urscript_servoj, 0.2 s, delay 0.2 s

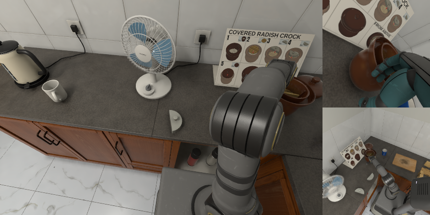R joints -51 22 -81 109 8 30 8, 474 -201 177, -7 -16 -98, 78 -62 4, 41, tips 13 12 105, 18 67 105, 3 66 105. Torso joints 485. Base. Camera 12 169 643, 59 9 -80, 15 -99 0
servoj([-0.8867, 0.3859, -1.4086, 1.9000, 0.1313, 0.5281, 0.1419])
rq_move(124)
set_thumb([0.013, 0.012, 0.105])
set_index([0.018, 0.067, 0.105])
set_middle([0.003, 0.066, 0.105])
set_torso([0.485])
set_base([0.000, 0.000, 0.0000])

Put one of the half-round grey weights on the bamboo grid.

servoj([-1.3924, 0.6389, -1.7506, 2.1685, 0.2401, 0.6186, 0.5807])
rq_move(123)
